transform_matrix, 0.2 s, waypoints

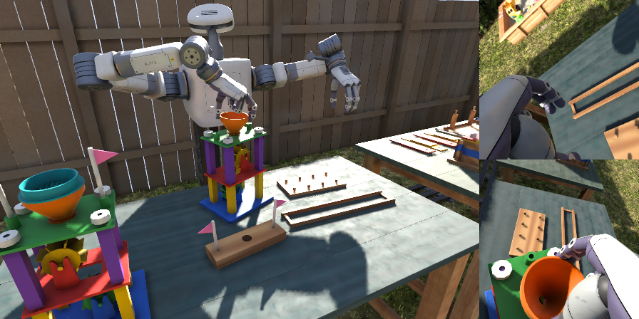R 457 -84 316, -24 5 -97, 42 91 -6, 85, tips 15 -3 124, 23 97 125, 6 97 125, -11 43 56, -22 42 51. L 479 320 302, 0 0 -100, -100 0 0, 60, tips 15 -9 124, 24 -84 125, 6 -84 125, -10 -40 66, -22 -40 59. Base. Camera 1243 -389 529, -85 34 -40, 39 92 -4
right matrix: -0.876 0.416 -0.243 0.457 0.417 0.907 0.052 -0.084 0.242 -0.056 -0.969 0.316; gripper: 0.085; thumb: 0.015 -0.003 0.124; index: 0.023 0.097 0.125; middle: 0.006 0.097 0.125; ring: -0.011 0.043 0.056; little: -0.022 0.042 0.051
left matrix: 0.003 -1.000 0.000 0.479 -1.000 -0.003 -0.002 0.320 0.002 0.000 -1.000 0.302; gripper: 0.060; thumb: 0.015 -0.009 0.124; index: 0.024 -0.084 0.125; middle: 0.006 -0.084 0.125; ring: -0.010 -0.040 0.066; little: -0.022 -0.040 0.059
base: 0.000 0.000 0.000

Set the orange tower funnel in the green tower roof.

right matrix: -0.882 0.417 -0.221 0.454 0.405 0.909 0.101 -0.088 0.243 -0.001 -0.970 0.312; gripper: 0.070; thumb: 0.016 0.022 0.125; index: 0.023 0.084 0.127; middle: 0.006 0.086 0.125; ring: -0.010 0.042 0.056; little: -0.021 0.041 0.052
left matrix: 0.004 -1.000 0.001 0.480 -1.000 -0.004 -0.003 0.320 0.003 -0.001 -1.000 0.302; gripper: 0.061; thumb: 0.015 -0.008 0.124; index: 0.024 -0.085 0.125; middle: 0.006 -0.085 0.125; ring: -0.010 -0.040 0.065; little: -0.021 -0.039 0.058
